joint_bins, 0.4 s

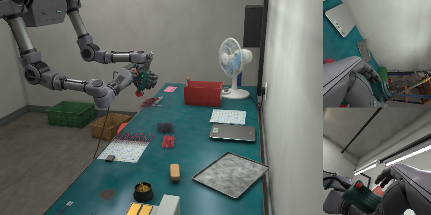R joints 7 0 77 117 -68 -86, 481 5 318, 23 95 -22, 38 12 92, 71, tips 16 4 124, 24 89 125, 5 90 125, -11 40 66, -27 38 59. L joints 14 -3 77 81 -61 37, 552 5 316, -4 -96 26, -86 17 49, 41, tips 13 -13 124, 22 -67 125, 5 -72 126, -13 -76 121, -34 -76 109. Torso joints 674. Base. Camera 1023 -1335 683, -27 90 -35, 96 27 -4

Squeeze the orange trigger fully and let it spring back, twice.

128 128 128 128 128 128 149 127 136 128 127 121 128 128 123 128 128 128 128 128 128 128 128 128 128 128 128 128 71 129 128 128 128 128 128 128 128 128 128 128 128 128 128 128 128 128 128 128
